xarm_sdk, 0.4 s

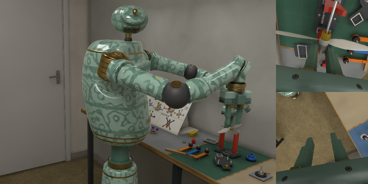R 514 -189 1168, 0 0 -100, 87 48 0, 34. L 532 282 1003, -12 10 -99, -64 -77 0, 15. Base. Camera 412 -1307 1483, -24 95 -20, 97 25 3
right.set_servo_cartesian([513.9, -189.4, 1167.9, -179.7, 0.0, 119.0])
right.set_gripper_position(262)
left.set_servo_cartesian([531.9, 281.9, 1002.7, 179.9, 8.7, -40.1])
left.set_gripper_position(118)
base.move(0.0, 0.0, 0.0)

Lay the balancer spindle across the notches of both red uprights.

right.set_servo_cartesian([513.6, -189.4, 1168.1, -179.7, 0.0, 119.0])
left.set_servo_cartesian([529.4, 274.2, 985.4, 179.9, 8.6, -40.1])
left.set_gripper_position(0)
